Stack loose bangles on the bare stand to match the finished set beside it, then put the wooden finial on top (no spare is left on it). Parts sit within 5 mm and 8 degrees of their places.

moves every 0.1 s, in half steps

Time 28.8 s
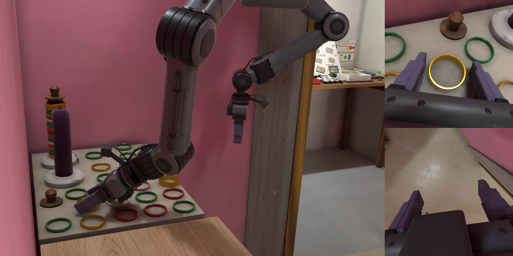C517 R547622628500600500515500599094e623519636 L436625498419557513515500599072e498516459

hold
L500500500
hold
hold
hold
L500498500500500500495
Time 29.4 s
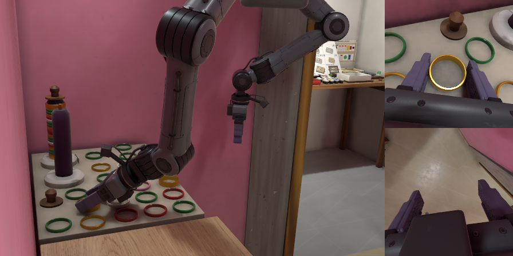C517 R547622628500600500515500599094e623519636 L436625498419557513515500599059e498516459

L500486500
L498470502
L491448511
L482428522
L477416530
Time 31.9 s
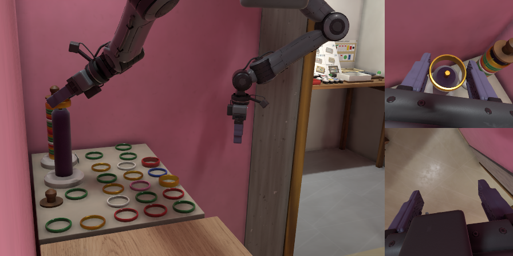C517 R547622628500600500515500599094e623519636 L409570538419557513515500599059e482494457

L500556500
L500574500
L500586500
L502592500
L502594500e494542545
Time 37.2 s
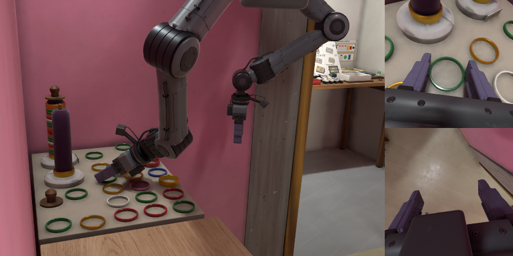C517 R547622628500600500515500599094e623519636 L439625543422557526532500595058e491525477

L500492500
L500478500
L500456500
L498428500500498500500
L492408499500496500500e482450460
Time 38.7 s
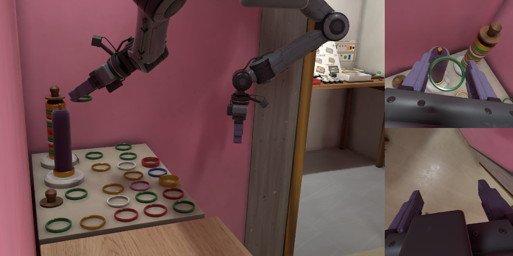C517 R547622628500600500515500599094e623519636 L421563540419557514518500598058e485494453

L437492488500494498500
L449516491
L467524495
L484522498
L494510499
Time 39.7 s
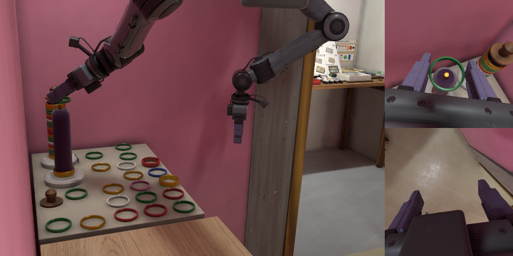C517 R547622628500600500515500599094e623519636 L409566538419558512515500599058e484495455

L500534500
L500550502502500502500
L500566502
L500586500
L500598500
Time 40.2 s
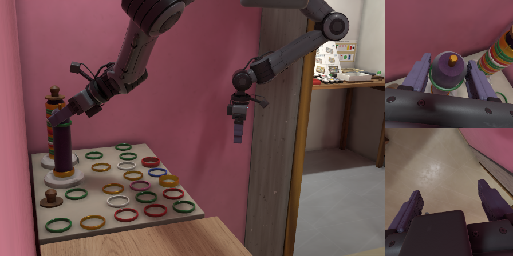C517 R547622628500600500515500599094e623519636 L409585538419557513515500599058e482502461

L502602500e492546547
L502604500
L500600500
L502592500
L502566500
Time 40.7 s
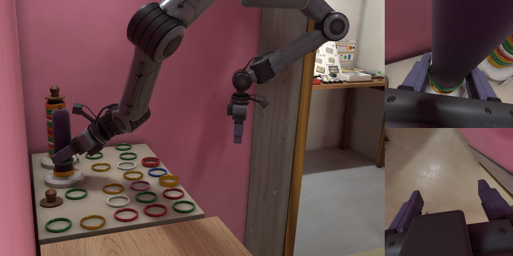C517 R547622628500600500515500599094e623519636 L409612538419557513515500599058e483516475

L502540500
L500518498
hold
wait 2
L500500500500500500514
hold
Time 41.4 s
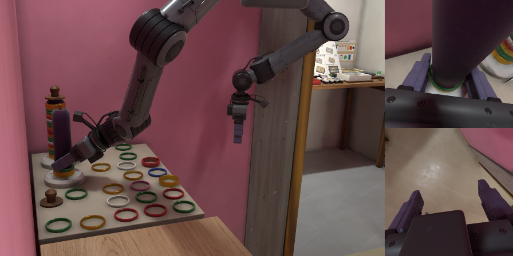C517 R547622628500600500515500599094e623519636 L409616538419557513515500599058e483519478

hold
hold
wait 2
L502500500
L514500499
L530500497
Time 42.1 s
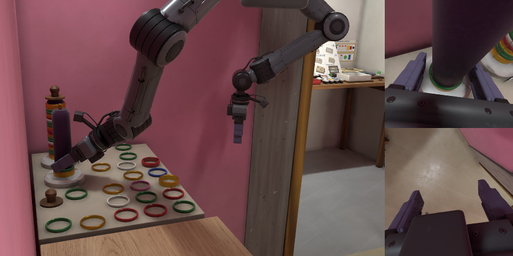C517 R547622628500600500515500599094e623519636 L410615538419557513515500599072e484519478

L555500503
L574502515
L576500541
L568498564e501520534
L560500577
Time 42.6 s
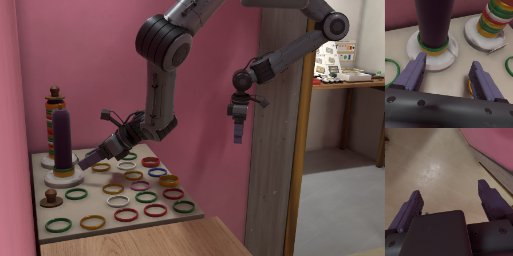C517 R547622628500600500515500599094e623519636 L429615546419557513515500599072e486522479

L552500583
L546500586
L543498588
L539498591
L537498589
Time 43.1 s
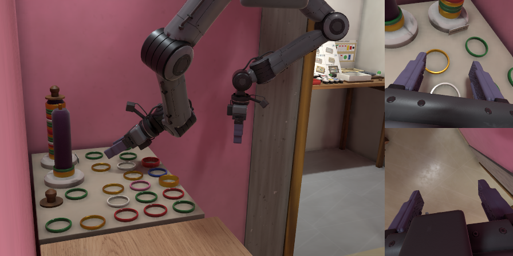C517 R547622628500600500515500599094e623519636 L441615570419557513515500599072e488530497

L537498587
L534500579
L526500558
L517498534
L509498513
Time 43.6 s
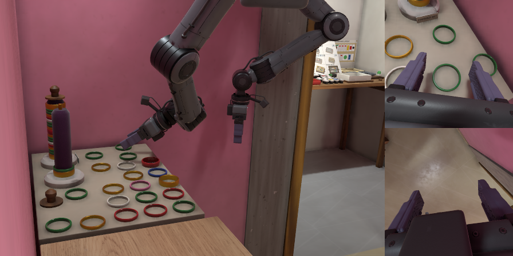C517 R547622628500600500515500599094e623519636 L449615588419557513515500599072e491534513

hold
L500500500
hold
L500502500
L496510500
L492522503
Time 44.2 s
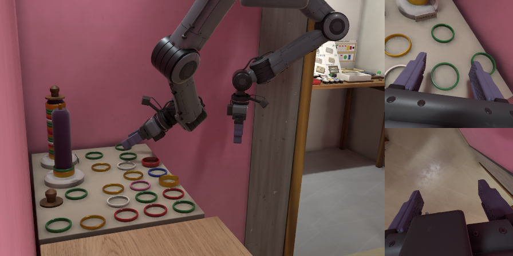C517 R547622628500600500515500599094e623519636 L449616589419557513515500599072e492535513

L490536503
L492544503
L496536500
L500522500500500498500
L500512498
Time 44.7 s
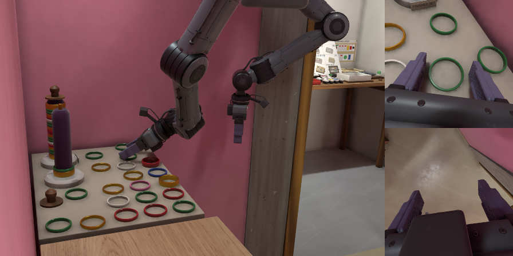C517 R547622628500600500515500599094e623519636 L448625589419557512515500599072e497538517

hold
hold
L500500500500500500482
hold
hold
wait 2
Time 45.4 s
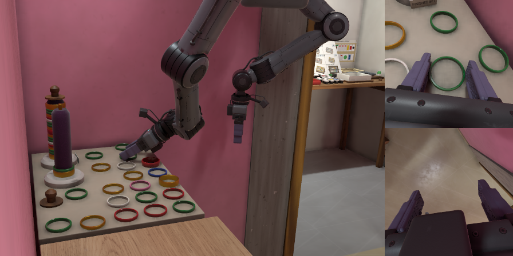C517 R547622628500600500515500599094e623519636 L448625589419558512515500599059e497538517

hold
L500498500
L500484500
L498468496
L488448483
L481430470
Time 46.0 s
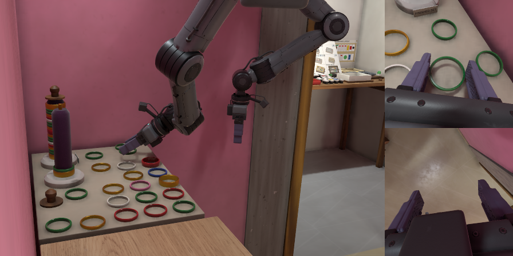C517 R547622628500600500515500599094e623519636 L447618588419558513515500599059e493535512

L474420456
L469420449
L467422445
L464424443e457446434
L462424441e467444431
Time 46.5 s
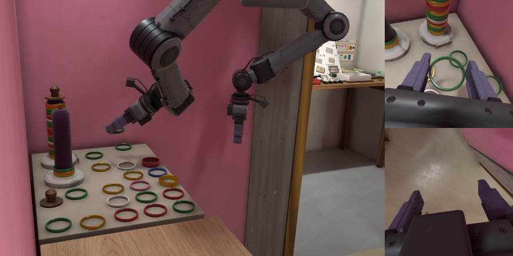C517 R547622628500600500515500599094e623519636 L439596573419558513515500599059e480522494

L462426439
L462428439
L460430440
L456432438
L456434436
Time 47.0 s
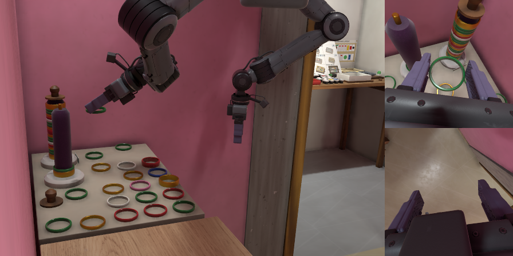C517 R547622628500600500515500599094e623519636 L429578558419558512515500599059e479509471

L454438436
L448444437
L444462441
L447484451
L457504468
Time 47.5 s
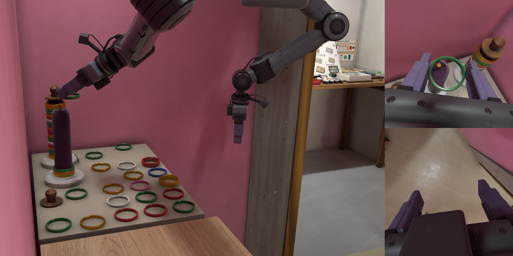C517 R547622628500600500515500599094e623519636 L413564540419558512515500599059e488499454

L470514485
L485510495
hold
L500502500
hold
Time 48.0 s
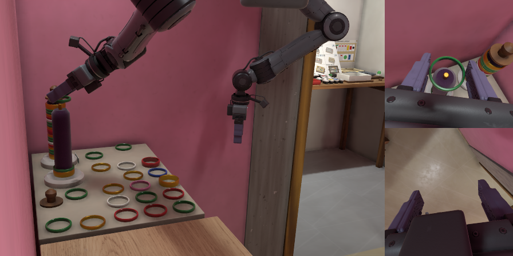C517 R547622628500600500515500599094e623519636 L409566538419558512515500599059e487500455

L500502500
L500516500
L500534500
L500552500
L500566500
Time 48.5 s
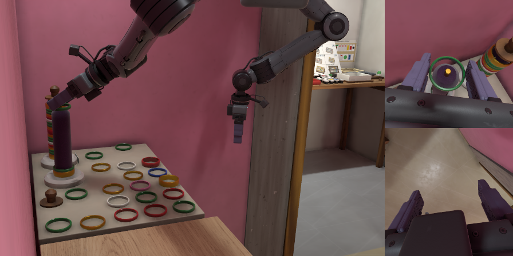C517 R547622628500600500515500599094e623519636 L409573538419558512515500599059e487502457

L502584500
L502598502
L500602502
L500600500
L502594498
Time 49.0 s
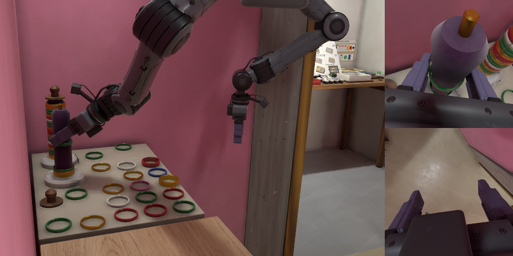C517 R547622628500600500515500599094e623519636 L409599538419558513515500599059e487514468

L502584500
L502560500e499526534
L502534500
L498514498
hold
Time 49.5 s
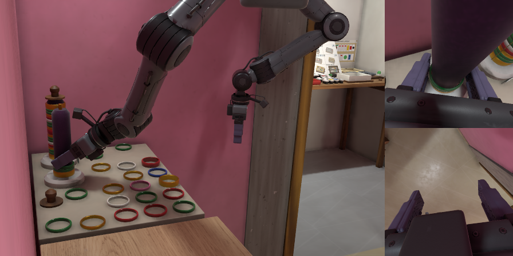C517 R547622628500600500515500599094e623519636 L409614538419557512515500599059e487521476

hold
hold
L500500500500500500513
hold
hold
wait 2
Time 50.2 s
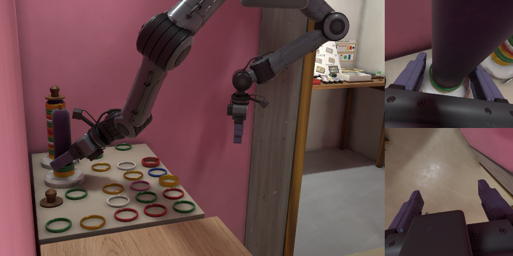C517 R547622628500600500515500599094e623519636 L409614538419558512515500599072e487521476

hold
L504500500
L516500498
L532500497
L557500505
L574500521
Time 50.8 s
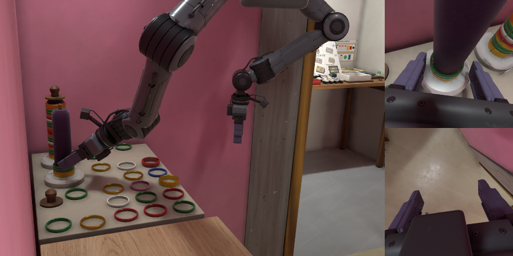C517 R547622628500600500515500599094e623519636 L416614538419558513515500599072e489521474

L575504549
L563504574
L542504586
L528504586
L514502567
